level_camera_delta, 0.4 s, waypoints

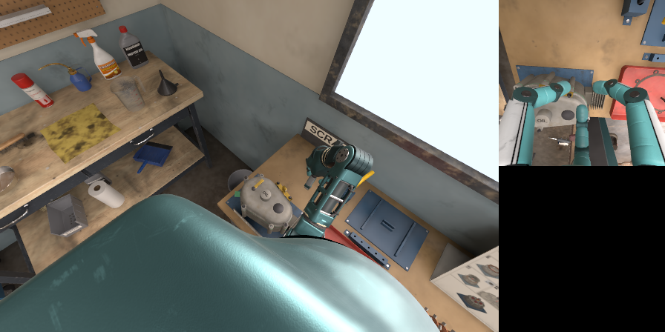R 228 644 332, 0 100 1, 32 1 -95, 38, tips 0 -27 152, 23 14 152, -24 14 152. Base. Camera 864, 0 86 52, 100 0 0

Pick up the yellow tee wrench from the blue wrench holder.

R622503517500554500499t500500500i499500500m501500500
